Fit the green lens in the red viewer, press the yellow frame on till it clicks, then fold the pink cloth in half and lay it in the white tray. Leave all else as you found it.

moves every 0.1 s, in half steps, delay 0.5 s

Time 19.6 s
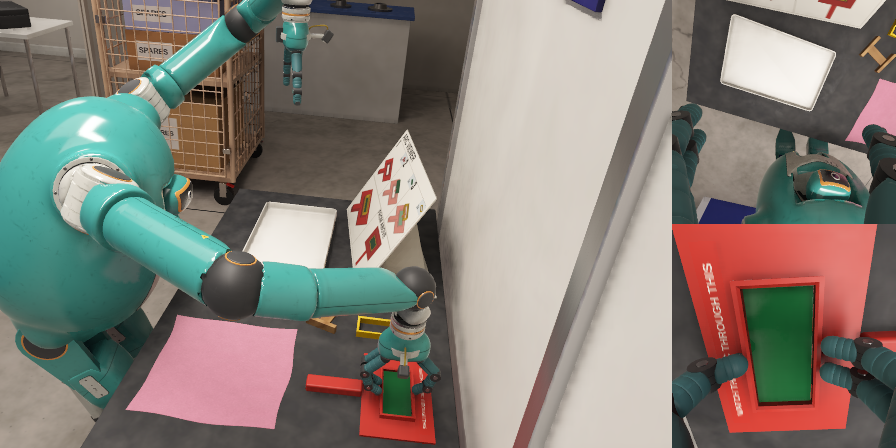C530 R540690427500600501400499509054t500464633i512535635m488535635e472616400 L481589553501600500516500401126t500575645i512426647m488426647e444566607

R500454500500476500500
R500448506499462499500
R498456521499450499500
R497470541499444501500
R495484559499442501500
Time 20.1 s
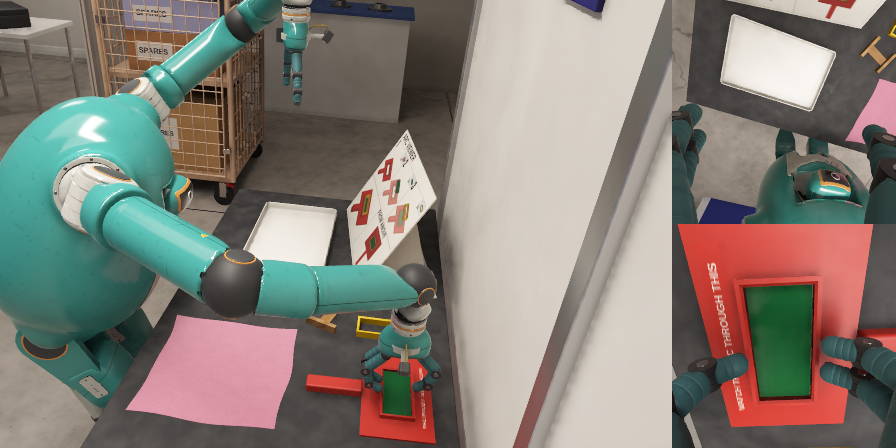C530 R540688427500600501400500507054t500464633i512535635m488535635e472615400 L481589553501600500516500401126t500575645i512426647m488426647e444566607

R494494571500442500500
R493500575500442500500
R491502576500444500500
R491500576500444500500
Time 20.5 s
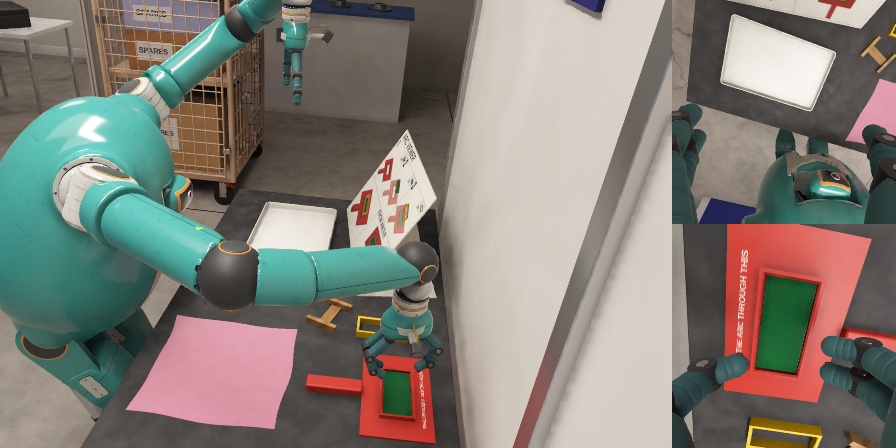C530 R540678429500600500402500482054t500464633i512535635m488535635e472610399 L481589553501600500516500401126t500575645i512426647m488426647e444566607

R493498575500442500500
R493500575500442500500e521498538
R493502572500444500500
R493502566500448500500
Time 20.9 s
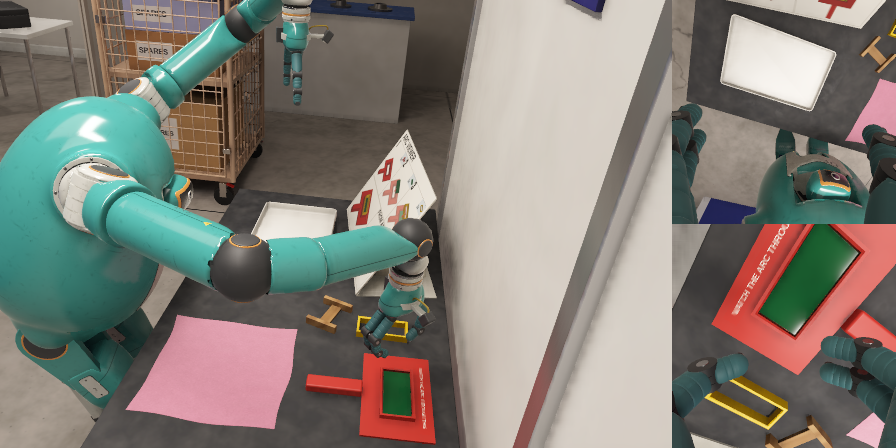C530 R539676443500600500419500442054t500464633i512535635m488535635e476611404 L481589553501600500516500401126t500575645i512426647m488426647e444566607

R495504556501452501500
R497512535501464501500
R498518513501476499500
R500514500
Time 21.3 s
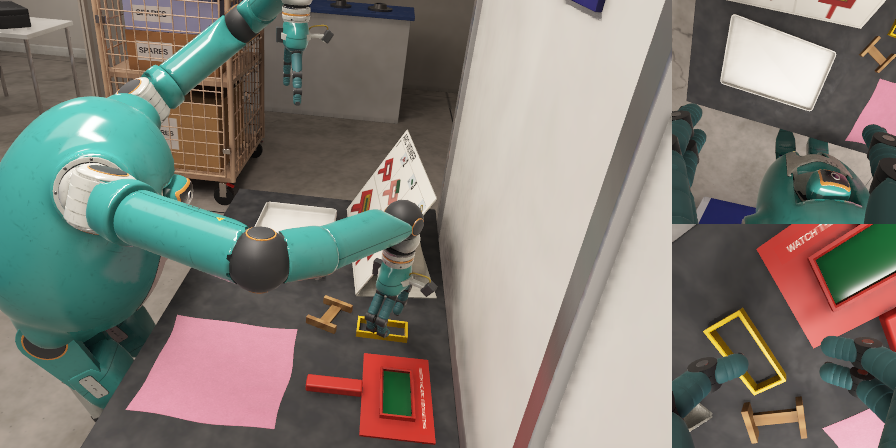C530 R537676459500600499451499413054t500464633i512535635m488535635e480611412 L481589553501600500516500401126t500575645i512426647m488426647e444566607

R500506497500496500500
R500500500
hold
R500500500
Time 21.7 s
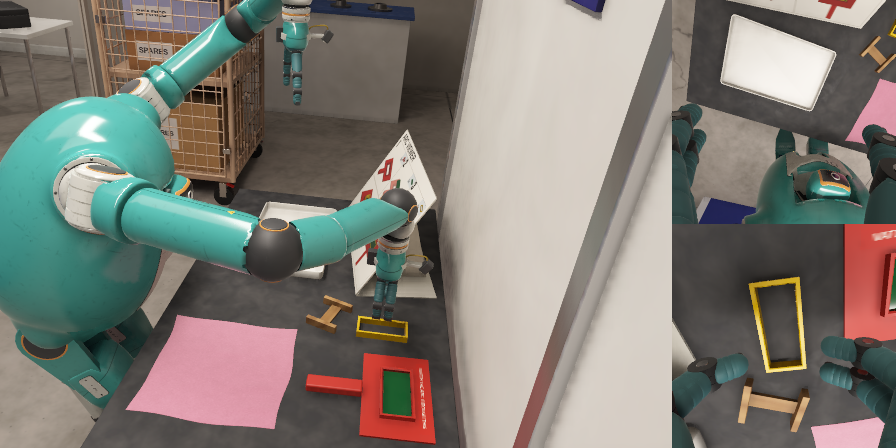C530 R536677471499600500484500401054t500464633i512535635m488535635e484613419 L481589553501600500516500401126t500575645i512426647m488426647e444566607

hold
R501510499
R504526499500502500500
R504540502
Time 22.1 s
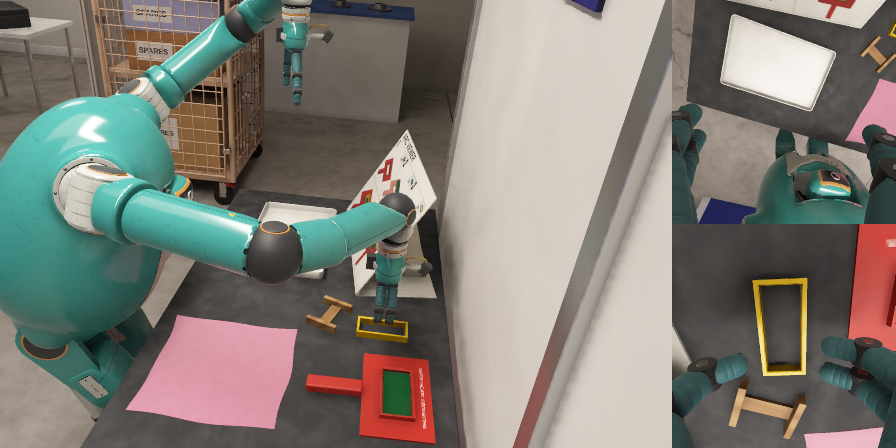C530 R536679471500600500489500401054t500464633i512535635m488535635e483614419 L481589553501600500516500401126t500575645i512426647m488426647e444566607

R503544500
R503540500
R501534499
R499524501
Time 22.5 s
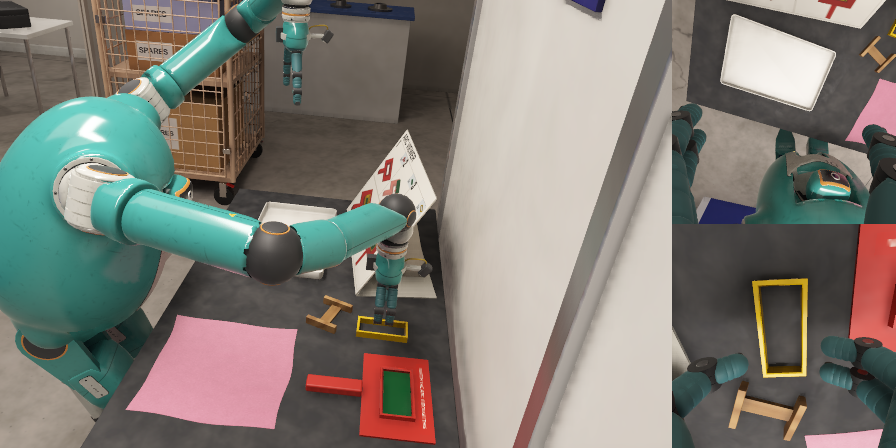C530 R536680471500600500489500401054t500464633i512535635m488535635e483614419 L481589553501600500516500401126t500575645i512426647m488426647e444566607

hold
hold
hold
Rt500505496i500495496m500495496
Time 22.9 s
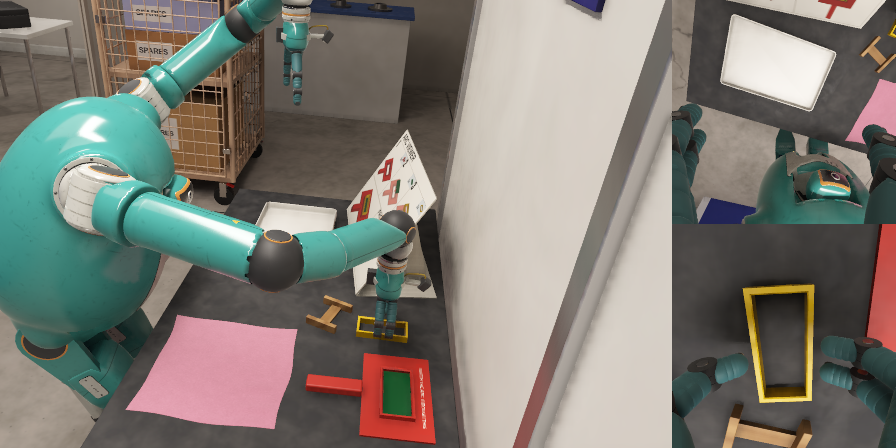C530 R537689471500600500488500401054t500464633i512535635m488535635e484618420 L481589553501600500516500401126t500575645i512426647m488426647e444566607

hold
Ri500495497m500495497
Ri500496499m500496499
Ri500495500m500495500
Rt500500501i500495500m500495500
Rt500500502i500498499m500498499
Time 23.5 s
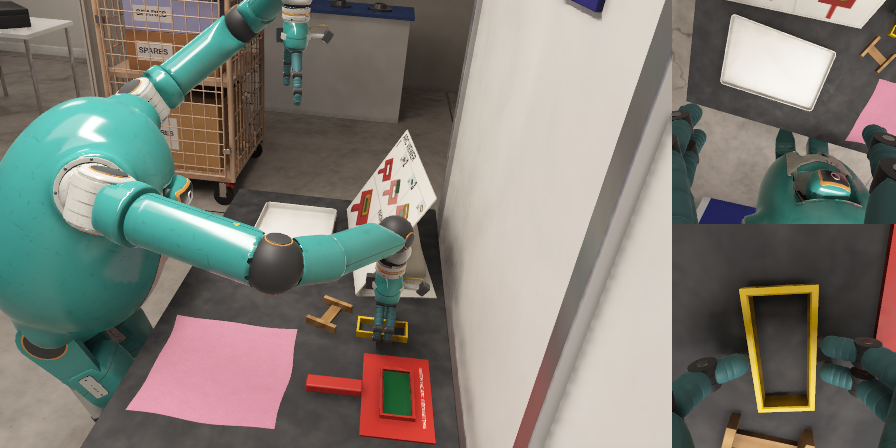C530 R537691471500600500488500401052t500465633i512534634m488534634e484620421 L481589553501600500516500401126t500575645i512426647m488426647e444566607

R500502500t500502501
Rt500504499i500498499m500498499
R500500500t500504497
R500498500t500504497
R500496500t500505497i500496499m500496499
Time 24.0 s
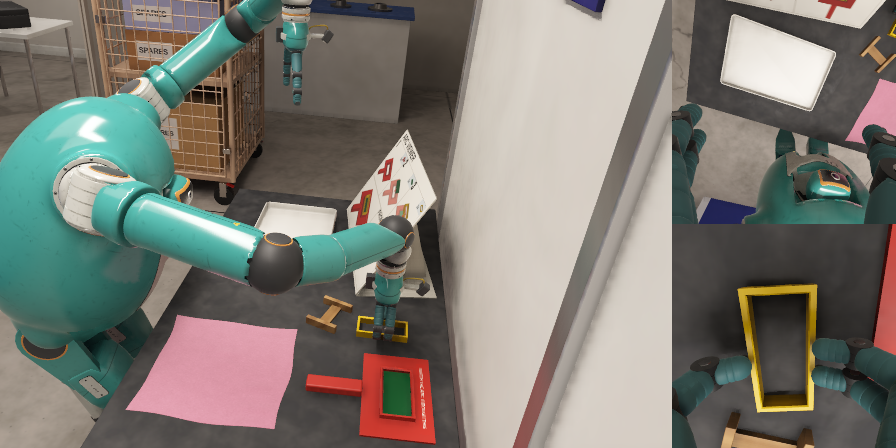C530 R537691471500600500488500401044t500467630i512528631m488528631e484620421 L481589553501600500516500401126t500575645i512426647m488426647e444566607

R500494500
R500494500t500506498
R500486500500502500500
R500472500500506500500i500494498m500494498
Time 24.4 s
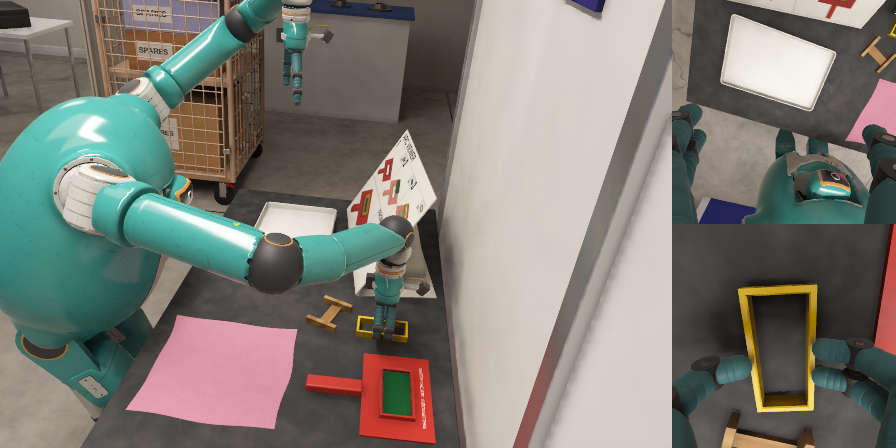C530 R537691471500600500488500401044t500468630i512528631m488528631e484620420 L481589553501600500516500401126t500575645i512426647m488426647e444566607

R501460499501516499500t500507497
R502452496500532500500
R502458482500546500500t500508497i500493498m500493498
R503472465500552500500
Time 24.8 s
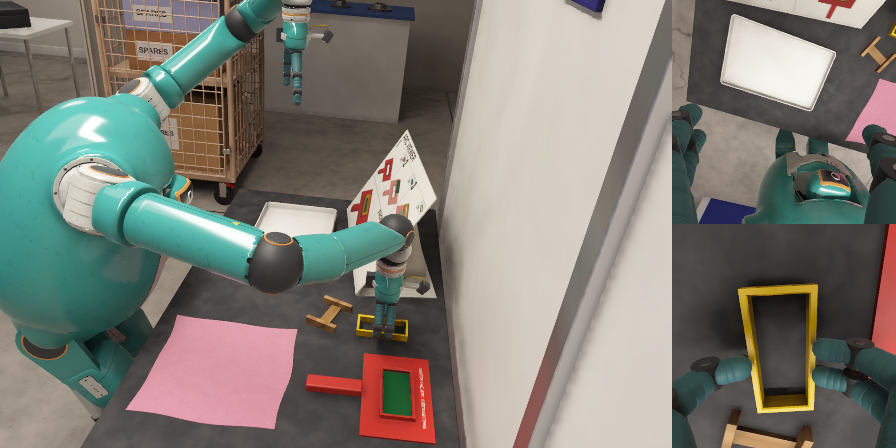C530 R537690471500600500488500401044t500468630i512528631m488528631e484619420 L481589553501600500516500401126t500575645i512426647m488426647e444566607

R504486445501556501500
R505494432501558501500
R507498428499558501500
R507500428499558501500
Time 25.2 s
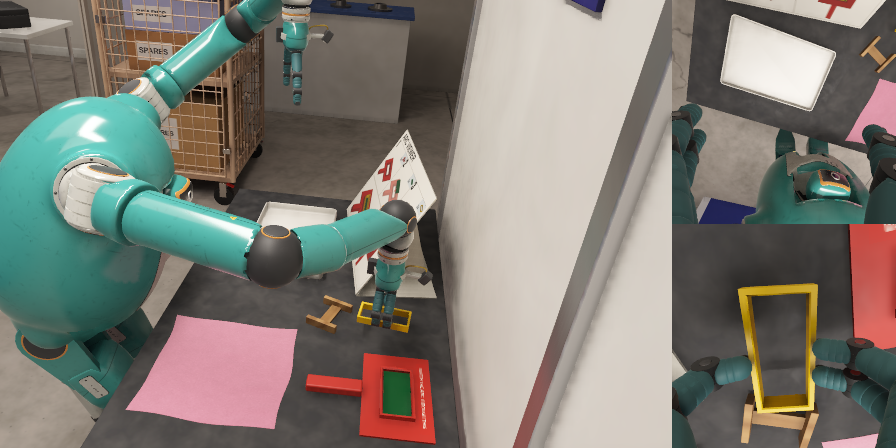C530 R537681470500600500471500404044t500468629i512528631m488528631e484616419 L481589553501600500516500401126t500575645i512426647m488426647e444566607

R506500427500556500500
R506500427500556500500
R506500427500558500500e478488471
R506502429500558500500
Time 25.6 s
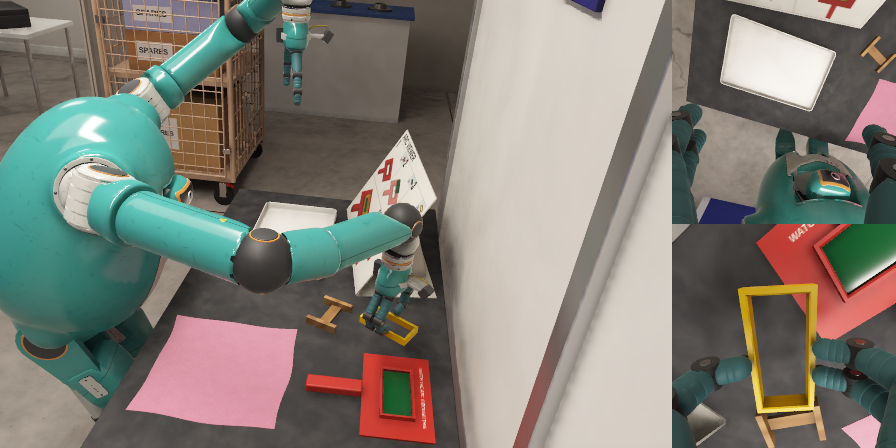C530 R538678458500600500434500425044t500468629i512528631m488528631e480613412 L481589553501600500516499401126t500575645i512426647m488426647e444566607

R505500432500554500500
R504506439500550500500
R505508455500542500500
R502516479500530500500
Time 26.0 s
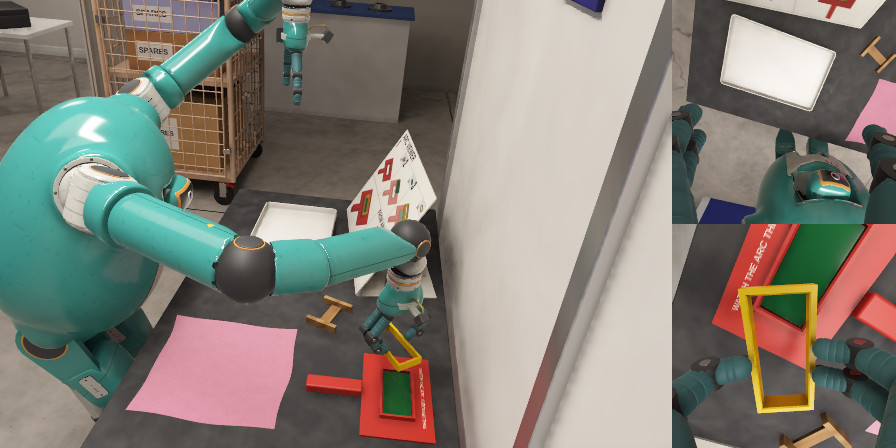C530 R539678443500600500409500459044t500468629i512528631m488528631e476612405 L481589553501600500516499401126t500575645i512426647m488426647e444566607

R500516494499518501500
hold
hold
hold
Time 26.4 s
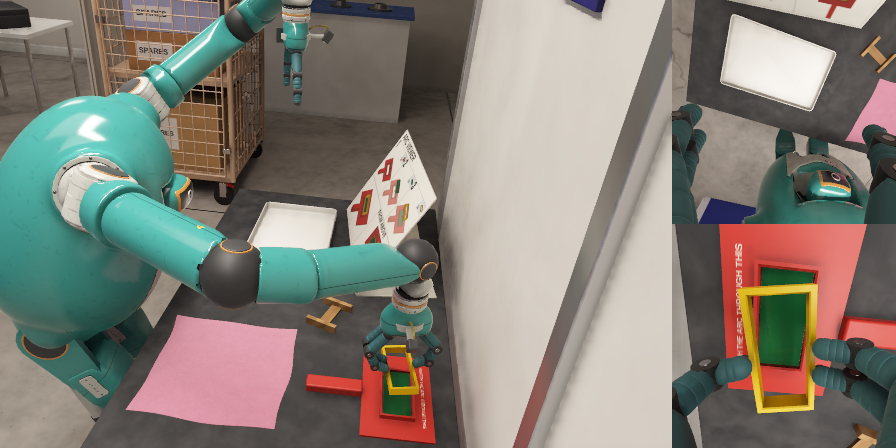C530 R540679429500600500400500498044t500468630i512528631m488528631e472611400 L482589553501600500516500401126t500575645i512426647m488426647e444566608

R500514500
R501528501500500503500
R500532503
R500524503
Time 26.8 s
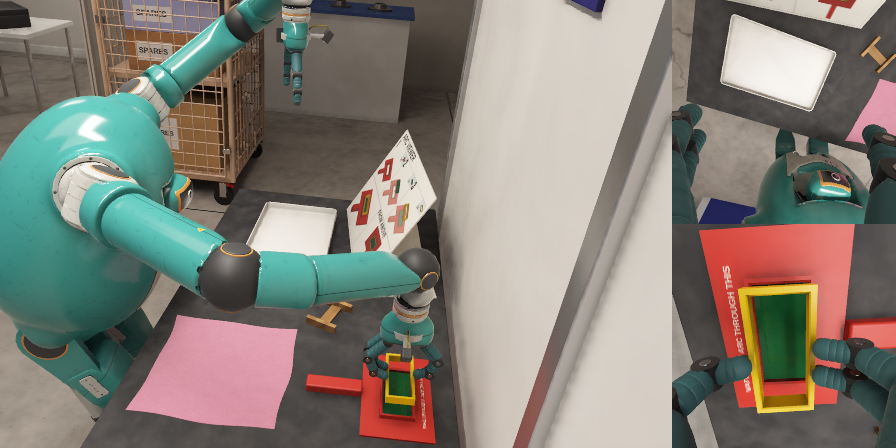C530 R540681427499600500400499509044t500468630i512528631m488528631e472612400 L482589553501600500516500401126t500575645i512426647m488426647e444566608

R500518500501500501500
R499516499
R500510500
hold
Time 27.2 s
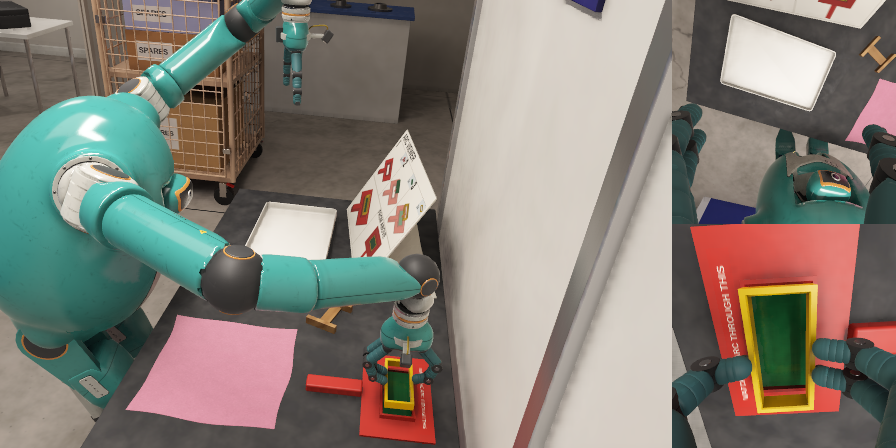C530 R540685427498600500400498509044t500468630i512528631m488528631e473613400 L481589553501600500516500401126t500575645i512426647m488426647e444566608

hold
R500508500
R500514500
R500518500
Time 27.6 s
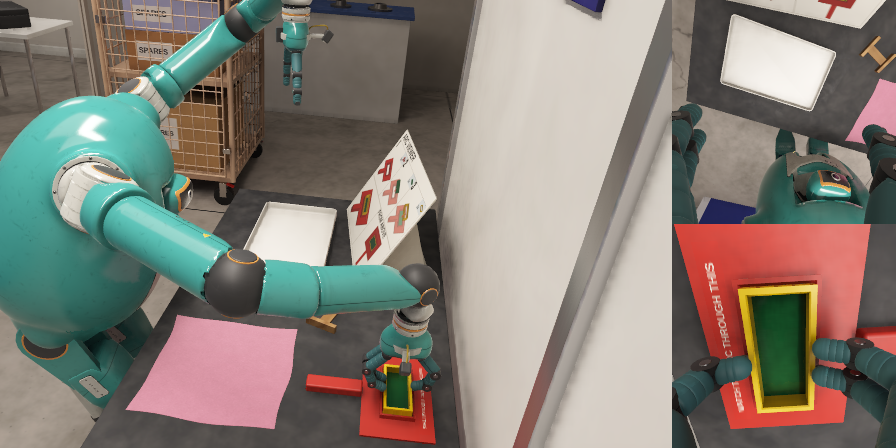C530 R540689427497600501400497509044t500468630i512528631m488528631e473616401 L481589553501600500516500401126t500575645i512426647m488426647e444566608

R500524500
R500526500
R500528500
R500528500
hold
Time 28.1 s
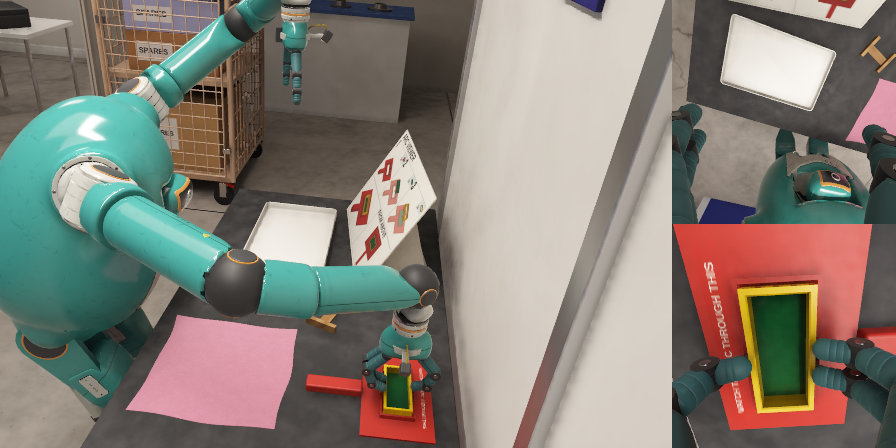C530 R540689427498600501400498509044t500467629i512528631m488528631e473616401 L481589553501600500516499401126t500575645i512426647m488426647e444566608

R500520500
R500512500
R500506500
R500498500
R500494500
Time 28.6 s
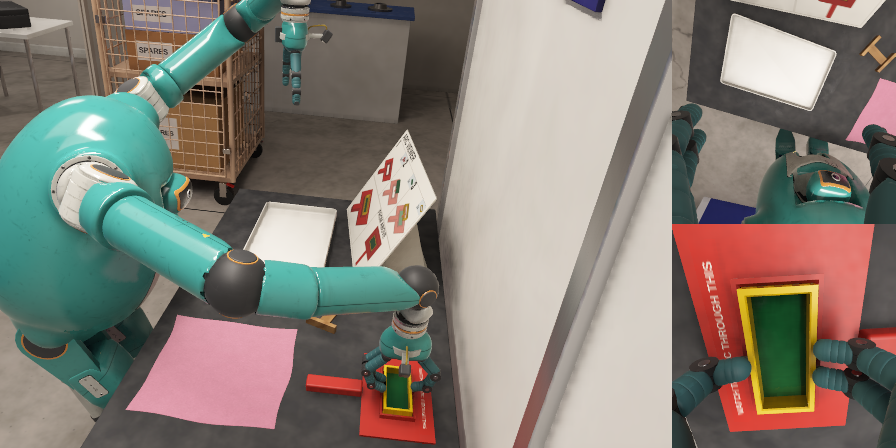C530 R540690427498600501400498509044t500467628i512529629m488529629e473617402 L481589553501600500516499401126t500575645i512426647m488426647e444566608

R500492500
hold
Ri500492497m500492497
hold
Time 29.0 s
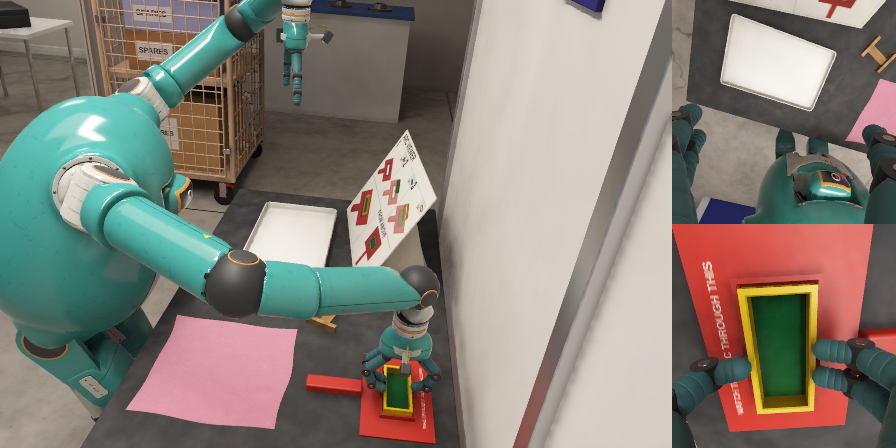C530 R540689427497600501400497509044t500467629i512528630m488528630e473616401 L481589553501600500516499401126t500575645i512426647m488426647e444566608

hold
R500502500t500504499i500496499m500496499
R500504500t500501500i500500501m500500501
R500504500t500499501i500502500m500502500
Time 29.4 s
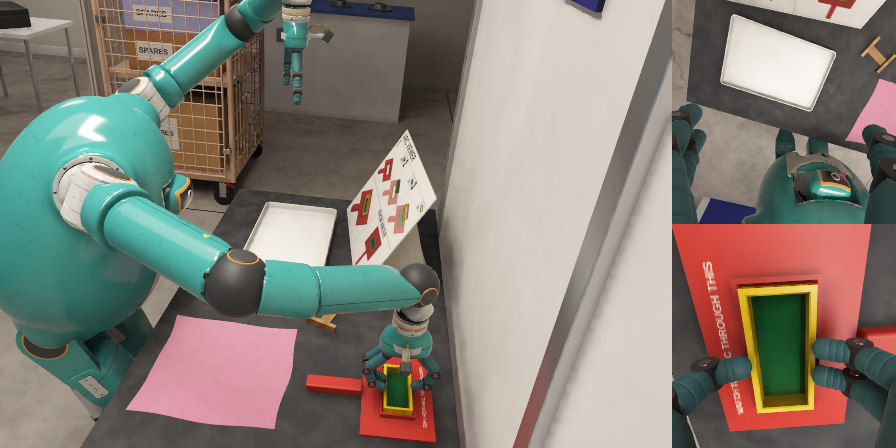C530 R540688427497600500400497509044t500468629i512528631m488528631e473616401 L481588553501600500516499401126t500575645i512426647m488426647e444566607

Rt500497504i500504500m500504500
Rt500496506i500505500m500505500
Rt500498502i500506503m500506503
R500500500t500500499
R500494500t500501499
R500478500499498499500t500499500
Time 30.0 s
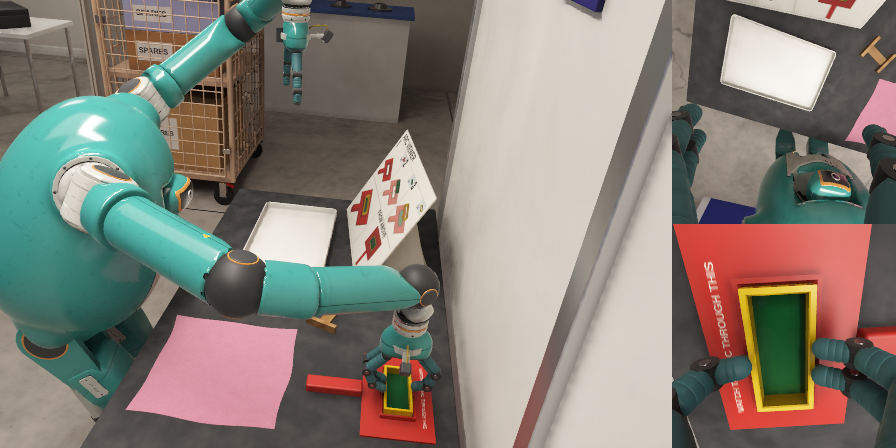C530 R540689427498600501400498509044t500467630i512528632m488528632e473616401 L481588553501600500516500401126t500575645i512426647m488426647e444566608

R496464501500496497500
R479454506500490497500t500499500
R456452514499486496500
R428460523500482497500
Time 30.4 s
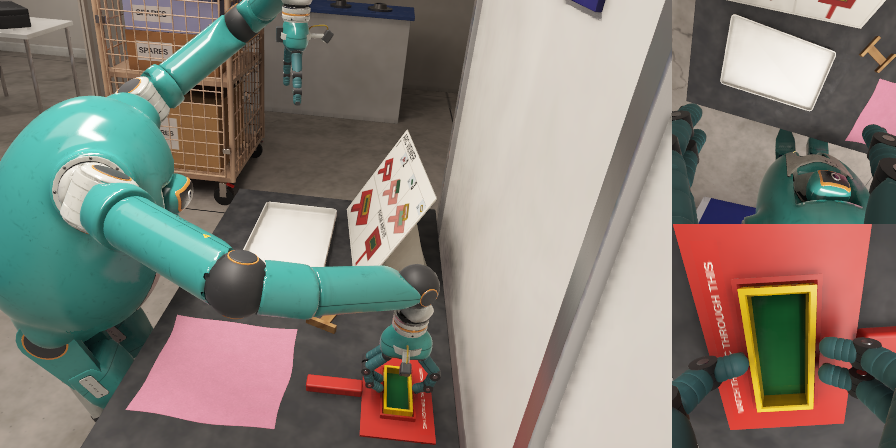C530 R540689427497600501400497509053t500464633i512535634m488535634e473616401 L481589553501600500516500401126t500575645i512426647m488426647e444566607

R408470528501480499500
R407476529501480501500
R415478526501482501500
R437486520500488503500e474478481
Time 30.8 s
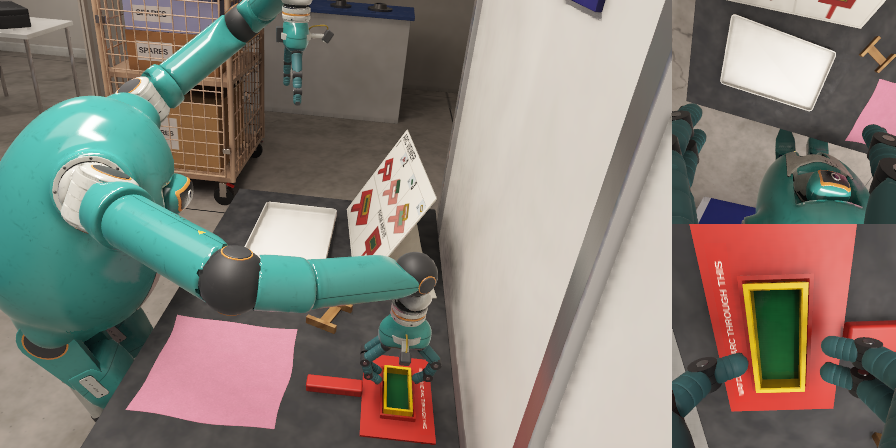C530 R538682428499600500400499505055t500464633i512536634m488535635e471612399 L482589553501600500516500401126t500575645i512426647m488426647e444566608

R458492514500492503500e486484491
R480496508
hold
hold
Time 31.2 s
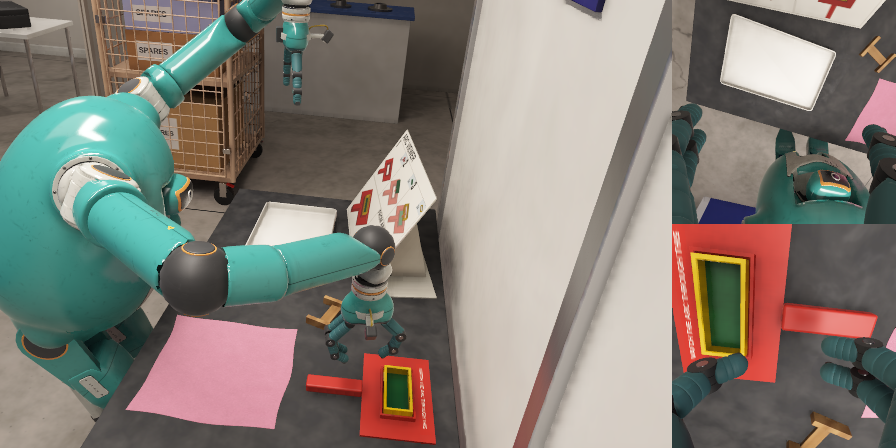C530 R521675433501600500400501491055t500464633i512536634m488535635e461605389 L481589553501600500516499401126t500575645i512426647m488426647e444566608

hold
B499500499
B491502489
R499500499 B477504472
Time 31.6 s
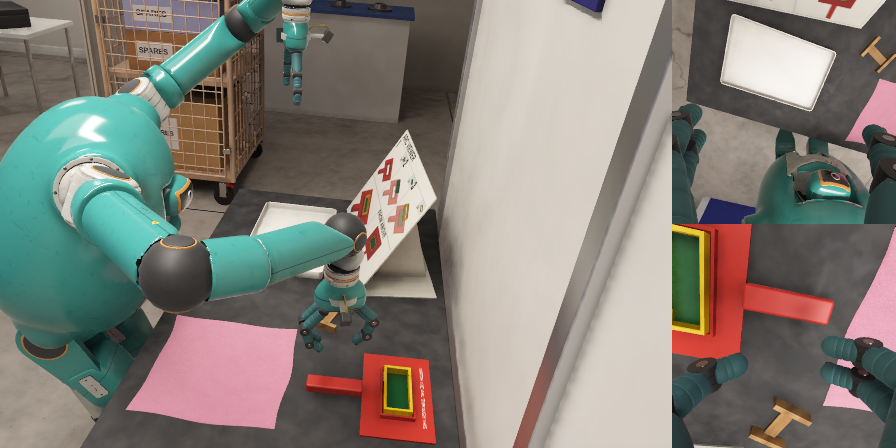C530 R511672437501600500401501484055t500464633i512536634m488535635e457602386 L481588553501600500516499401126t500575645i512426647m488426647e444566607

B462506455
R490494498 B452508443
B449510440
B453509444
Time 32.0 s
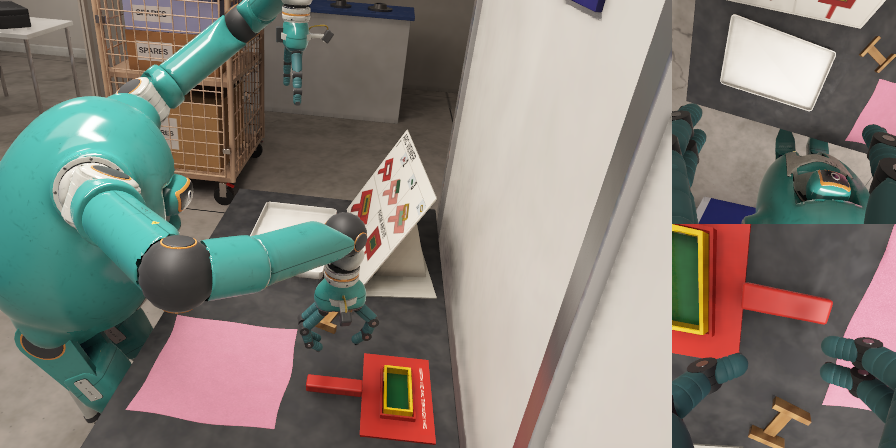C530 R511672436500600500401500484055t500464633i512536634m488535635e457602386 L482589553501600500516500401126t500575645i512426647m488426647e444566607

B464507457
B480504475
hold
hold
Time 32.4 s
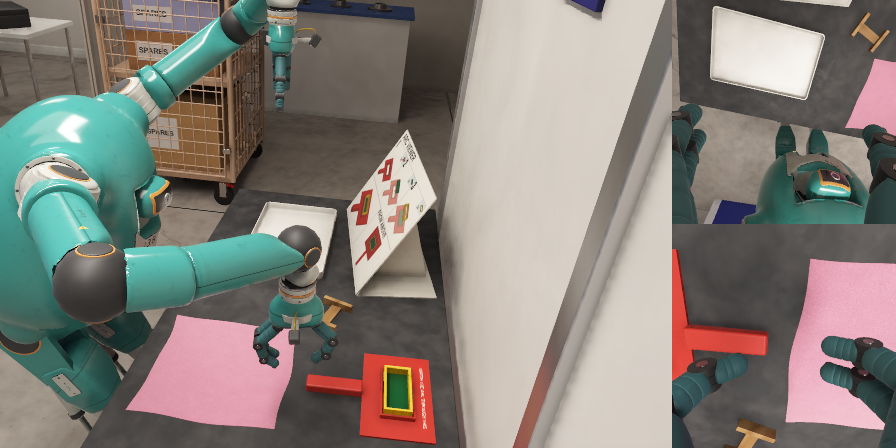C530 R487672422500600500400500496055t500464633i512536634m488535635e428602378 L472589541500600500504500400126t500575645i512426647m488426647e441566600

hold
hold
hold
hold
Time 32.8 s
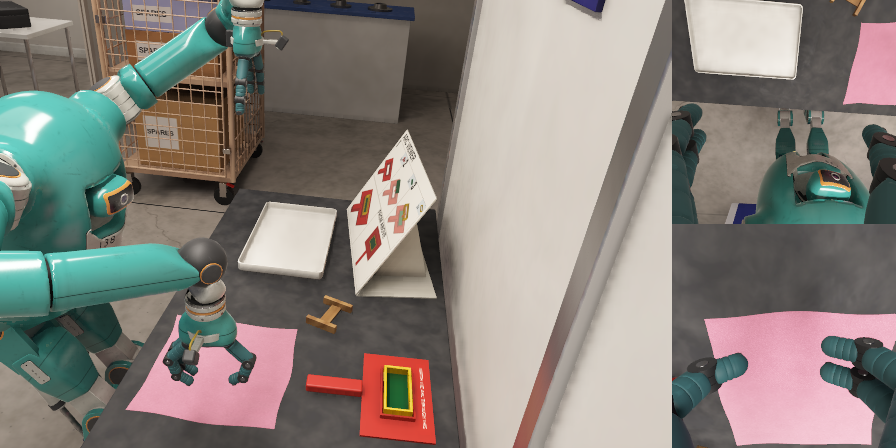C530 R458672410501600500400501510055t500464633i512536634m488535635e394602374 L458588530501600500491500400126t500575645i512426647m488426647e437566592

hold
hold
hold
hold
